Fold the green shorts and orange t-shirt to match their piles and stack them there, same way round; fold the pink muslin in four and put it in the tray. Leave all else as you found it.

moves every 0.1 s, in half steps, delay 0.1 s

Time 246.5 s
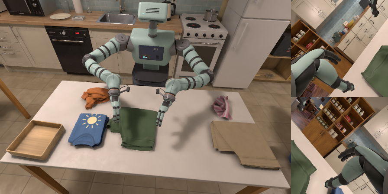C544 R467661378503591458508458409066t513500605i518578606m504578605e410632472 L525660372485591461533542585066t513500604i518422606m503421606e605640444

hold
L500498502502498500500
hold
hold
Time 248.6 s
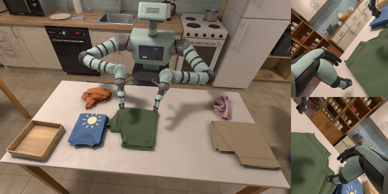C544 R472668406501597475502475403044t513513605i518568605m504570605e405631476 L521668400492597476529525592053t513493604i518427606m503427606e604643444

R511536547514504502500t500493500 L491536548514496496500
R510540543516504502500 L492540544514496496500
R509544535514504500500 L493544535514496496500
R508548527512502500500 L494546527512498496500
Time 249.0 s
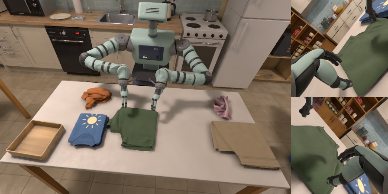C544 R474677416500599485499485401053t513506605i518572605m504573605e406635476 L519677410496599486527515595053t513493604i518427606m503427606e601647444

R507540521508500499500 L497540521508498497500
R504530514506500499500 L498530514506498499500
R501514508 L499514508
L501502504
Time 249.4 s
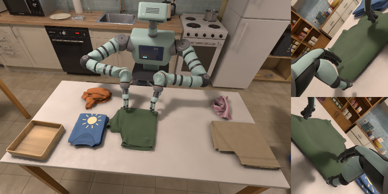C544 R475685420500600491498491400054t513506605i518572605m504573605e406638476 L518685414497600492526509596053t513493604i518427606m503427606e600650445

hold
hold
R500502502 L500502500
R500506500 L500506500
R502510500 L502510500
